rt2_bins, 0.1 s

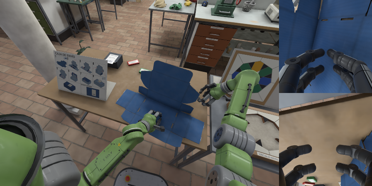R 625 -256 63, 13 46 -88, -96 27 0, 41, tips 18 -31 134, 18 26 130, -18 26 130, -18 -26 129. L 446 -11 40, 72 -37 -59, -65 -5 -76, 3, tips 18 10 146, 18 -10 147, -18 -9 147, -18 24 150. Base. Camera 105 16 680, 60 14 -79, 22 -97 0

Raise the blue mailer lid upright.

0 128 128 128 128 128 128 165 128 128 128 128 128 128 128 128 128 128 128 128 128 128 128 128 128 128 248 128 128 128 128 128 128 128 128 128 128 126 128 128 128 128
